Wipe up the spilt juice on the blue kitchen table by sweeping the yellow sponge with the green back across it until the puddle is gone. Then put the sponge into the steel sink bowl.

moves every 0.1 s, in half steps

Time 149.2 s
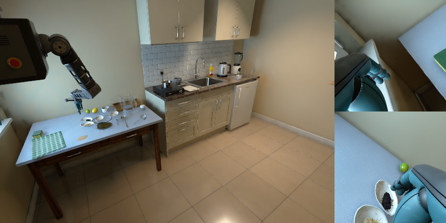C525 R282648589500600500448500586096t515488623i521606624m504606625r487607622e364576514 L165641509500600500552500415096t515512623i521394624m504394625r487393622e218578409

hold
B500496495
B500484482
B500469465
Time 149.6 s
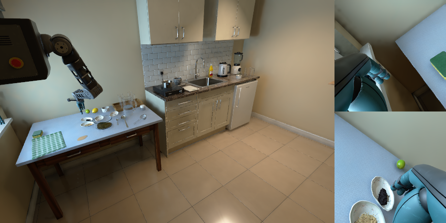C525 R286648590499600500450500587096t515488623i521606624m504606625r487607622e368576514 L167641513500600500550500413096t515512623i521394624m504394625r487393622e220578413

B501455450
B503447440
B505443435
B507445437
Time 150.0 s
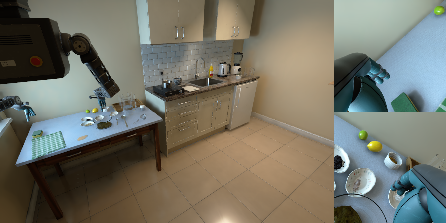C525 R338648605500600500468500595096t515488623i521606624m504606625r487607622e398576513 L206641552500600500532500405096t515512623i521394624m504394625r487393622e235578439

B509452444
B509464457
B507478473
B503492489
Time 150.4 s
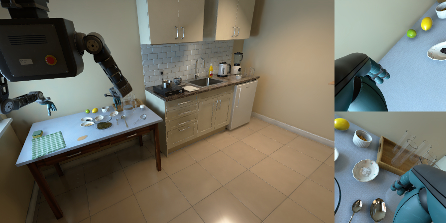C525 R368648610500600500479500598096t515488623i521606624m504606625r487607622e420576512 L231641573500600500521500402096t515512623i521394624m504394625r487393622e249578461

hold
hold
hold
hold
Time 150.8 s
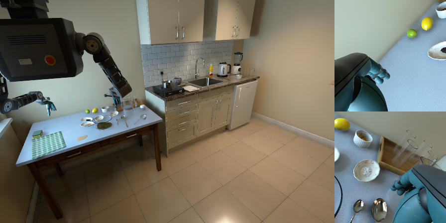C525 R367648610500600500479500598096t515488623i521606624m504606625r487607622e420576512 L230641572500600500521500402096t515512623i521394624m504394625r487393622e248578461

hold
hold
hold
R500498500 L500498500
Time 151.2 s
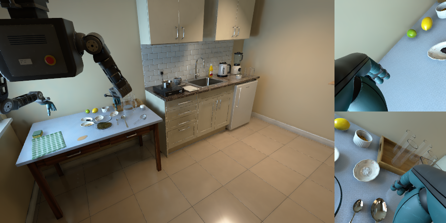C525 R367648610500600500479500598096t515488623i521606624m504606625r487607622e420576512 L230641572500600500521500402096t515512623i521394624m504394625r487393622e248578461

Re504512498 Le497512497
Re507520498 Le496520496
Re510524498 Le496524496
Re511524500 Le496526496
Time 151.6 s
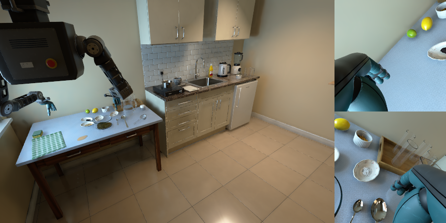C525 R367648610500600500479500598096t515488623i521606624m504606625r487607622e421579511 L230641572500600500521500402096t515512623i521394624m504394625r487393622e248581460

Re511528500 Le496530496
Re511532500 Le493532496
Re510534501 L500498500e493534496
Re511534502 Le494536497
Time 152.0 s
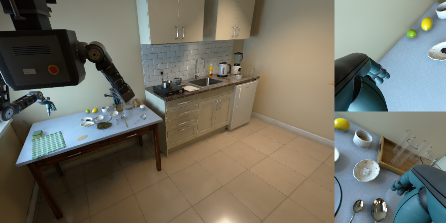C525 R367648610500600500479500598096t515488623i521606624m504606625r487607622e424586511 L230641572500600500521500402096t515512623i521394624m504394625r487393622e247588459

Re511534502 Le493536499
Re510536504 Le492536500
Re509536503 Le492538500
Re509536505 Le492538500
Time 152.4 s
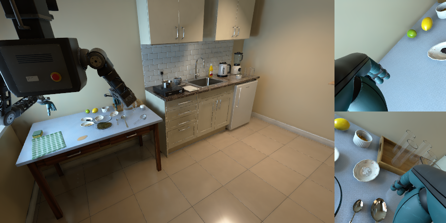C525 R367648610500600500479500598096t515488623i521606624m504606625r487607622e426594512 L230641572500600500521500402096t515512623i521394624m504394625r487393622e245596459

Re509536505 Le492538503
R499500501e507536507 Le492538503
Re506536505 Le492536503
Re506530505 L500500500e493532504
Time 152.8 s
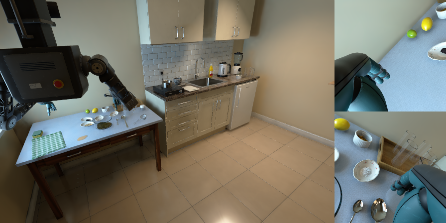C525 R367648610500600500479500598096t515488623i521606624m504606625r487607622e428602513 L230641572500600500521500402096t515512623i521394624m504394625r487393622e243605459

Re504524504 L500502500e494524503
Re503518503 Le494520503
R500502500
Re501510501 Le499510501
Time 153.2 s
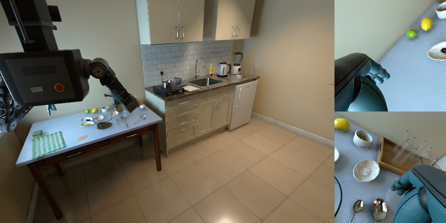C525 R367648610500600500479500598096t515488623i521606624m504606625r487607622e428606514 L230641572500600500521500402096t515512623i521394624m504394625r487393622e242609460

hold
hold
hold
hold
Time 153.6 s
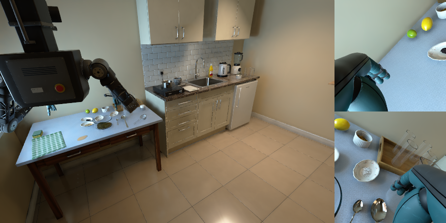C525 R367648610500600500479500598096t515488623i521606624m504606625r487607622e428606514 L230641572500600500521500402096t515512623i521394624m504394625r487393622e242610460

R504502496 L499506499500494500500t500498501i500502501m500502500r500502500
R508502491 L496510499500486500500t500493501i500508501m500501500r500506500
R514500485 L493518499500476500500t500489503i500506502m500503501
R515500481 L487522499500470500500t500494500i500504500m500505500r500504500
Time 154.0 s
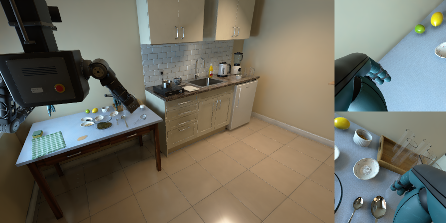C525 R369648607500600500479500598096t515488623i521606624m504606625r487607622e430606512 L229644572500600500534500406091t515504625i521400626m504396626r488399622e245611460

R519500474 L486524498500466500500t500496500i500504500r500505500
R523502470 L484524496499464501500t500499499i500503499m500504499r500505500
R529502467 L484524496499462501500i500502500m500505500
R531500464 L484522496501462501500t500495500i500502500m500502500
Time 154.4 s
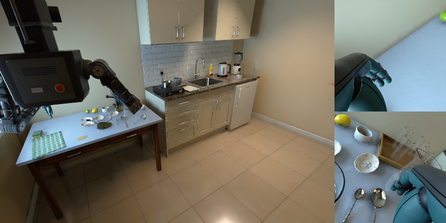C525 R375648601500600500479500598096t515488623i521606624m504606625r487607622e436605506 L225649572500600500559500419083t515502624i521404626m504402625r488404622e252614462

R530500462 L483522495500462500500t500480501i500510501m500506501
R530502462 L483524492500462500500t500501500i500500499m500502500
R527502465 L483522495500464500500i500497500e505502510
R526500467499500499500 L484522493499464501500e493498510
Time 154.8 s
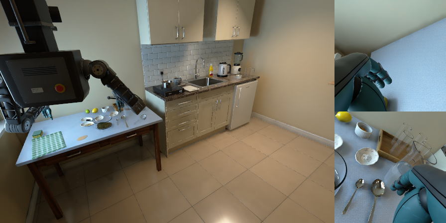C525 R381648592500600500479500598096t515488623i521606624m504606625r487607622e443603498 L221654570501600500579500439079t515499625i521405626m504405625r488404622e257615465

R520500472 L480520492499462501500i500498500e498498514
R518500481 L483520492500462500500e493498513
R514500485 L483520492500464500500e496498516
R508500488 L478518491499464501500e506500520
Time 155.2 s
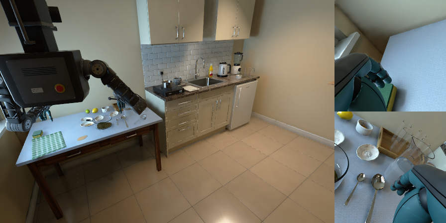C525 R384648588500600500479500598096t515488623i521606624m504606625r487607622e447601494 L217658568500600500593500463082t515502625i521405625m504405625r488404622e256615468

R505500494 L480518489500462500500e496496519
L481518488500462500500e492494517
L478516488499464501500e502496521
L481516488500464500500e496496521
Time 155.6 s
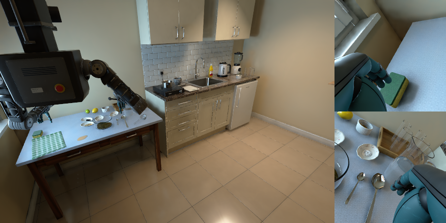C525 R385648588500600500479500598096t515488623i521606624m504606625r487607622e448600493 L213662566500600500600500491082t515502625i521405625m504405625r488404622e256614473

L481514488500462500500e486492520
L478512485500462500500e494494521
L478512485500462500500e504496525
R500500500 L481512482500464500500e496494521
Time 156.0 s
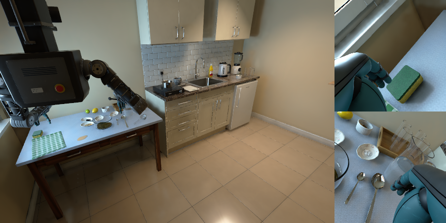C525 R385648588500600500479500598096t515488623i521606624m504606625r487607622e448601493 L208665563500600500598500520082t515502625i521405625m504405625r488404622e255613478

L481510482500466500500e485490519
L480508484499466501500e488490519
L486506489499474501500
L493504493500482500500
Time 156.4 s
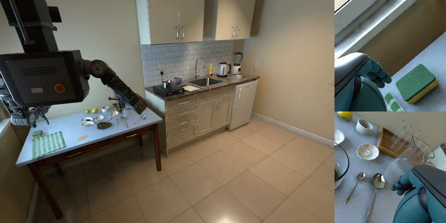C525 R385648588500600500479500598096t515488623i521606624m504606625r487607622e448601493 L205667560500600500591500541082t515502625i521405625m504405625r488404622e253611482

L496502496
hold
hold
hold
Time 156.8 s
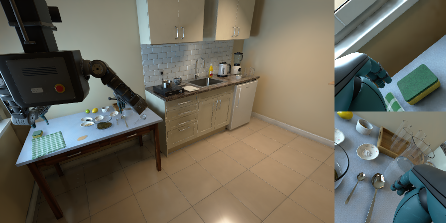C525 R385648588500600500479500598096t515488623i521606624m504606625r487607622e448601493 L204667559500600500590500543082t515502625i521405625m504405625r488404622e254611483

L487506502
L472514504500498500500
L452522507500496500500
L441528510500496500500
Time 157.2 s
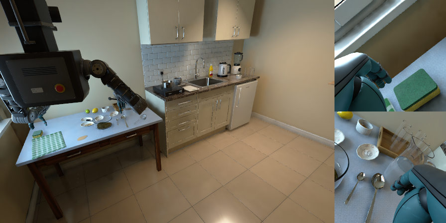C525 R385648588500600500479500598096t515488623i521606624m504606625r487607622e448600493 L197671560500600500590500544082t515502625i521405625m504405625r488404622e251609486

L438536510500496500500
L439544509500496500500
L449552507501496501500
L462554505
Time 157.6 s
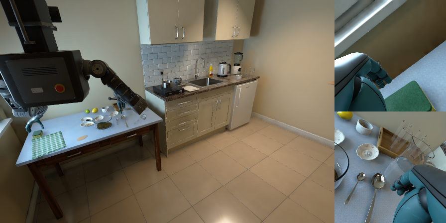C525 R385648588500600500479500598096t515488623i521606624m504606625r487607622e448600493 L185681563500600500588500547082t515502625i521405625m504405625r488404622e246602496

L480550503500498500500
L493544502
L500538500
L503530497
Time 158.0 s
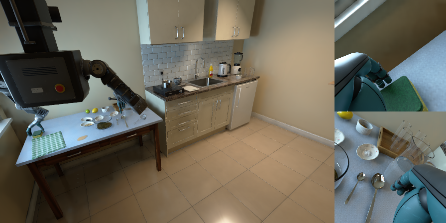C525 R385648588500600500479500598096t515488623i521606624m504606625r487607622e448601493 L183690563500600500588500547082t515502625i521405625m504405625r488404622e244593507

L500516497
hold
L500500500
hold
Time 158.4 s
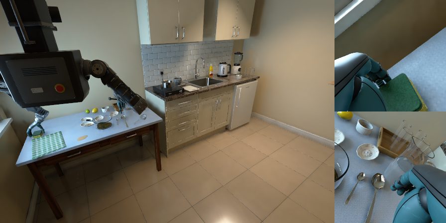C525 R385648588500600500479500598096t515488623i521606624m504606625r487607622e448601493 L183691563500600500588500547082t515502625i521405625m504405625r488404622e244589512

Lt500495500i500506500m500506500r500506500
L500500500t500489500i500512500m500512500r500512500
Lt500489500i500511500m500512500r500512500
Lt500489500i500510500m500510500r500510500
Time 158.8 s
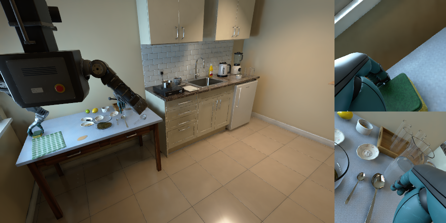C525 R385648588500600500479500598096t515488623i521606624m504606625r487607622e448601493 L183691563500600500588500547062t515492625i521416626m504416625r488416622e244589512

Lt500497500i500505500m500505500
Lt500497500i500504500m500504500
Lt500497500r500502500
hold
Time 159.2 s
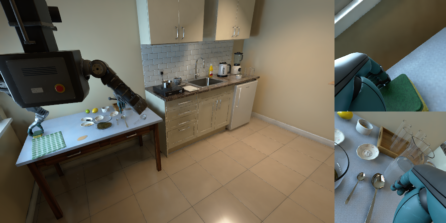C525 R385648588500600500479500598096t515488623i521606624m504606625r487607622e448600493 L183691563500600500588500547057t516492625i521419626m504419626r488419622e244589512

Lt499496500
Lt499495500
hold
hold
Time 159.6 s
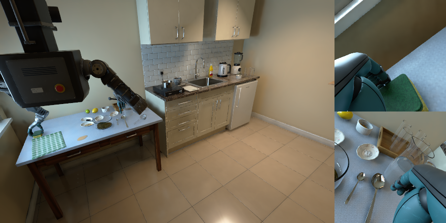C525 R385648588500600500479500598096t515488623i521606624m504606625r487607622e448600493 L183691563500600500588500547056t515491625i521419626m504420626r488419622e244589512

hold
hold
Lt501486499i500508499m500504499r500506500
Lt502472495i500516498m500509498
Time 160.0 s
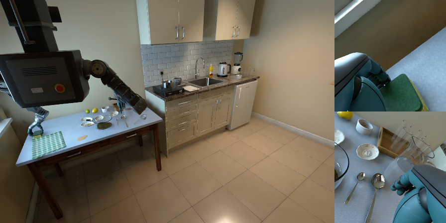C525 R385648588500600500479500598096t515488623i521606624m504606625r487607622e448600493 L183691563500600500588500547051t516487625i521421625m504421625r487421622e244589512

L499498501t503463491i500521496m500512497r500506500
L499488501t501472493m500511498r500508500
L499474501t500486497i500511498m500509499r500510500
L511466497500506500500t499495499i500507499m500507500r500510500
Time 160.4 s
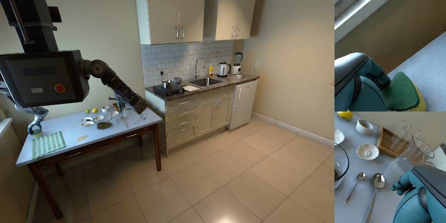C525 R385648587500600500479500598096t515488623i521606624m504606625r487607622e448601493 L183687563500600500588500547028t517473623i521430624m504429624r487428622e244594506

L527458501500514500500t499497500i500505500m500505500r500508499
L554460504500520500500t498499500i500503500m500503500r500507499
L581466505500524500500t498498500
L599474505500528500500t499497500i500503500m500502500
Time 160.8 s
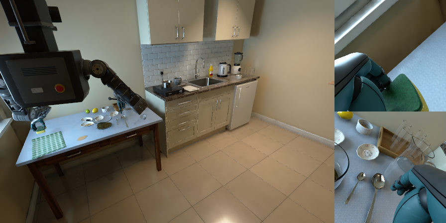C525 R385648588500600500479500598096t515488623i521606624m504606625r487607622e448600493 L197679563500600500595501533037t516482625i521430625m504430625r487432622e250607490

L606482507500530500500i500502500
L606488507500532500500t499494499e528526447
L609492507501532499500t499494499e508516450
L606496504501530499500i500502500m500501500e507512457
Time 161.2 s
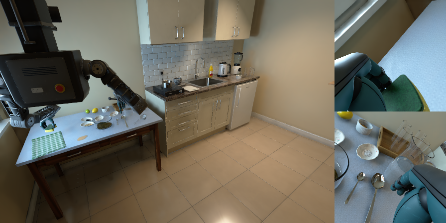C525 R385648588500600500479500598096t515488623i521606624m504606625r487607622e448600493 L217677564499600500599501512041t516485625i521429626m504430626r487433622e256613477

L608498502499530499500e519512465
L610500502499530499500t499493500e525512471
L609502501500530500500e512506476
L605504500500530500500e499502480
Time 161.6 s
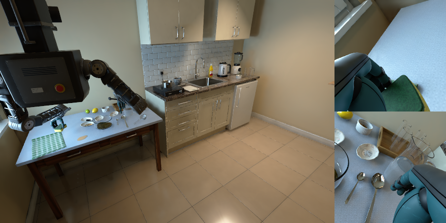C525 R385648588500600500479500598096t515488623i521606624m504606625r487607622e448600493 L244676564499600500599501487043t516487625i521428626m504430626r487433622e259615470

L605506497500530500500t499492499e505504483
L606506495500530497500
L607508494500530497500
L604510491500530500500e503500497
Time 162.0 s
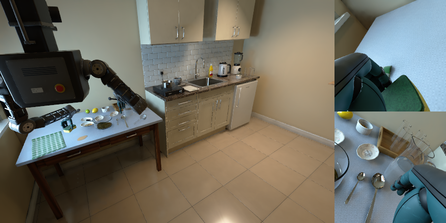C525 R385648588500600500479500598096t515488623i521606624m504606625r487607622e448601493 L264678562500600500594500467043t516487625i521428626m504430626r487433622e262616467

L599512488500528500500e496498502
L580510488500524500500e506502497
L563510485500518497500e511504491
L538506489500510497500
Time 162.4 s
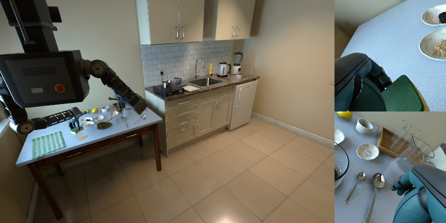C525 R385648587500600500479500598096t515488623i521606624m504606625r487607622e448601493 L284680559500600500587500450043t516487625i521428626m504430626r487433622e263616466

L513502495500504500500
hold
hold
hold
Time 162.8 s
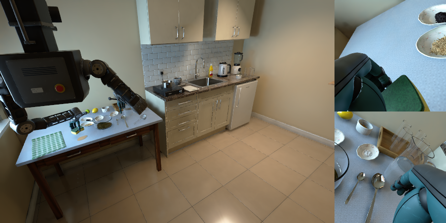C525 R385648588500600500479500598096t515488623i521606624m504606625r487607622e448601493 L285680559500600500586500449043t516487625i521428626m504430626r487433622e264616466

hold
L497500500
hold
hold
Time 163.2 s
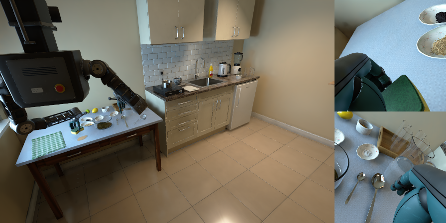C525 R385648588500600500479500598096t515488623i521606624m504606625r487607622e448600493 L284680559500600500586500449043t516487625i521428626m504430626r487433622e263616466

hold
L501518499
L504538498
L511550494
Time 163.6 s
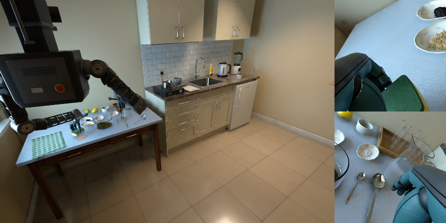C525 R385648588500600500479500598096t515488623i521606624m504606625r487607622e448601493 L285684558500600500586500449043t516487625i521428626m504430626r487433622e264616466

L518550490
L526538484
L532522481
L542510476r501502499
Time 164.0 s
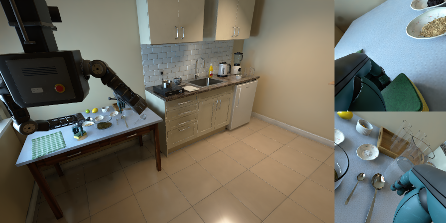C525 R384648588500600500479500598096t515488623i521606624m504606625r487607622e448600493 L290692555499600500586501449042t516486625i521427626m504429626r487432622e268617466

L550508470
L553506467
L551504469r500501500e518502490
L550504467e517502491
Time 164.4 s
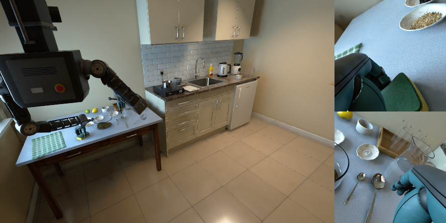C525 R384648588500600500479500598096t515488623i521606624m504606625r487607622e448601493 L299692550500600500586501449042t516485625i521427626m504429626r487431622e273618463

L549504469
L543506466r500502499
L533506465
L509504464
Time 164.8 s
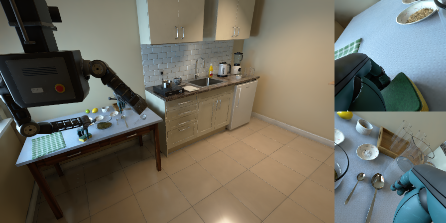C525 R385648588500600500479500598096t515488623i521606624m504606625r487607622e448601493 L308692543500600501586501449042t516485625i521427626m504429626r487430622e276618460

L486504468r500501500
L468504484
L458504504
L450504519
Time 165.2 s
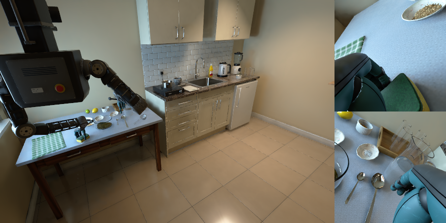C525 R385648588500600500479500598096t515488623i521606624m504606625r487607622e448601493 L303692541500600500586500449043t516487625i521428626m504430626r487430622e273618457

L447502524
L446502529
L449502528
L451500526
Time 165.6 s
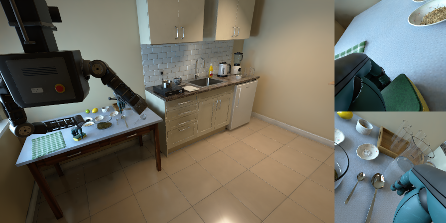C525 R385648588500600500479500598096t515488623i521606624m504606625r487607622e448601493 L292692547500600500586500449043t516487625i521428626m504430626r487430622e268617459

L454496523e474496514
L467480518
L479460511
L490438496500502500500
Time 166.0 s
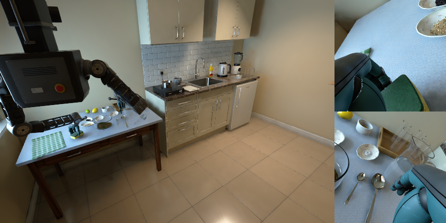C525 R384648588500600500479500598096t515488623i521606624m504606625r487607622e448601493 L286688550500600500586500449043t516487625i521428626m504429626r487429622e263617460

L492422482
L489410471500502500500e468492467
L486404465500502500500e464490466
L485402461e466488466
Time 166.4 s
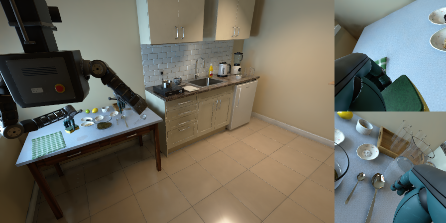C525 R385648588500600500479500598096t515488623i521606624m504606625r487607622e448601493 L283666544500600500585500448043t516487625i521428626m504429626r487429622e257615453

L486404457499502501500e471488467
L487408458e472488471
L487414461500502500500
L491432469500502500500
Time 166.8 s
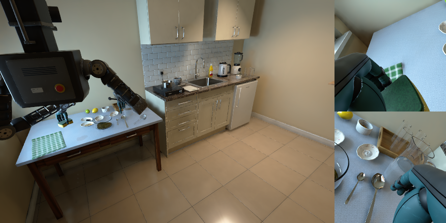C525 R385648588500600500479500598096t515488623i521606624m504606625r487607622e448600493 L280647535500600501584500446043t516487625i521428626m504429626r487429622e250612446

L492454479
L495476490
hold
hold
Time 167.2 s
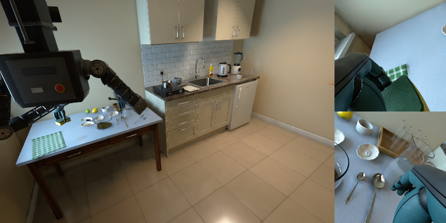C525 R385648588500600500479500598096t515488623i521606624m504606625r487607622e448600493 L279642533500600500584500446043t516487625i521428626m504429626r487429622e249611445

hold
hold
hold
L501500501
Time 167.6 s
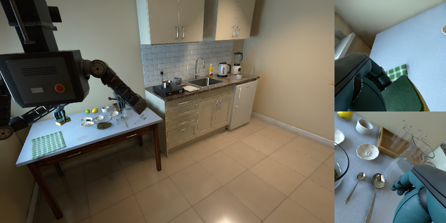C525 R385648588500600500479500598096t515488623i521606624m504606625r487607622e448600493 L279642533500600500584500446043t516487625i521428626m504429626r487429622e249611445

hold
hold
hold
hold
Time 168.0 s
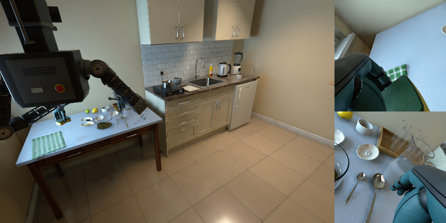C525 R385648588500600500479500598096t515488623i521606624m504606625r487607622e448600493 L279642533500600500584500446043t516487625i521428626m504429626r487429622e249612445

B501496498
B503490496
L504502501 B506483494
B508478493
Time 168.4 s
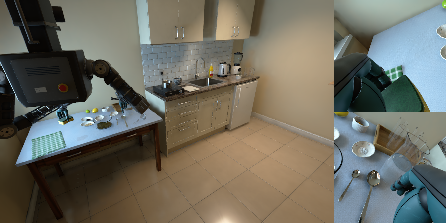C525 R391648590500600500481500598096t515488623i521606624m504606625r487607622e452600494 L285642536500600500583500445043t516487625i521428626m504429626r487429622e253612448

B509473491
B511469488
B514464486
B515459485
